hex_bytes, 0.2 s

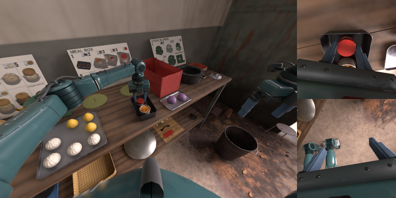R 392 263 233, 0 100 0, 100 0 -2, 110. L -50 392 457, 1 100 0, 99 -1 14, 47. Base. Head 1 40. Camera 438, 0 65 76, 100 0 0

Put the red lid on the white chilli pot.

800800800800800800000801806831800800800A8B800800800800800
